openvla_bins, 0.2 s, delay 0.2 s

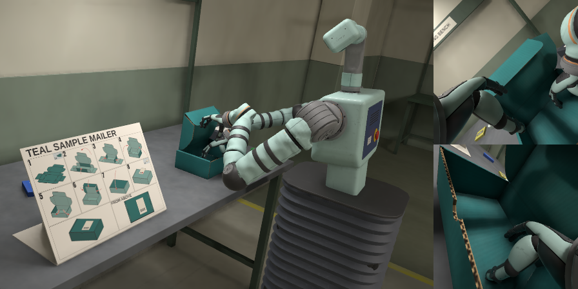R -12 71 1810, -15 96 22, -99 -15 -3, 70, tips 12 -2 104, 17 80 105, 3 80 103. L -24 -48 1646, -40 71 58, 65 66 -37, 68, tips 12 -2 105, 18 -79 106, 4 -86 105. Base. Camera 1441, 14 -94 -32

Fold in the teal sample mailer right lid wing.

128 128 128 128 128 128 217 128 128 128 128 128 128 128 128 128 119 154 145 112 140 108 205 127 137 127 129 124 127 128 129 128 128 128 128
